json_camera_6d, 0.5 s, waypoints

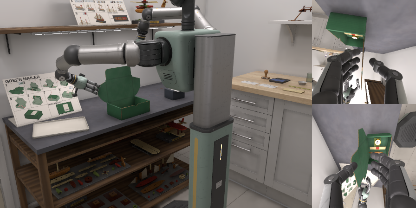R -135 -293 1836, -24 91 33, 67 40 -63, 33, tips 0 -26 144, 23 25 147, 0 25 147, -23 25 147. L -383 -92 1724, 67 33 66, -66 -14 74, 22, tips 0 22 145, 23 -17 147, 0 -18 147, -23 -20 146. Base. Camera 1423, -1 -95 -31
{"right": {"position": [-0.135, -0.293, 1.836], "rotation": [0.707, -0.071, 0.704, 0.666, 0.401, -0.628], "gripper": 0.033, "thumb": [0.000, -0.026, 0.144], "index": [0.023, 0.025, 0.147], "middle": [0.000, 0.025, 0.147], "ring": [-0.023, 0.025, 0.147]}, "left": {"position": [-0.383, -0.092, 1.724], "rotation": [-0.336, 0.933, -0.128, -0.661, -0.137, 0.738], "gripper": 0.022, "thumb": [0.000, 0.022, 0.145], "index": [0.023, -0.017, 0.147], "middle": [0.000, -0.018, 0.147], "ring": [-0.023, -0.020, 0.146]}, "base": [0.000, 0.000, 0.000]}

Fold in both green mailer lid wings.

{"right": {"position": [-0.210, -0.289, 1.838], "rotation": [0.731, -0.207, 0.651, 0.675, 0.359, -0.644], "gripper": 0.033, "thumb": [0.000, -0.026, 0.144], "index": [0.023, 0.025, 0.147], "middle": [0.000, 0.025, 0.147], "ring": [-0.023, 0.024, 0.147]}, "left": {"position": [-0.363, -0.090, 1.744], "rotation": [-0.336, 0.933, -0.128, -0.663, -0.138, 0.736], "gripper": 0.007, "thumb": [0.000, 0.015, 0.145], "index": [0.023, -0.008, 0.147], "middle": [0.000, -0.009, 0.147], "ring": [-0.023, -0.013, 0.146]}, "base": [0.000, 0.000, 0.000]}
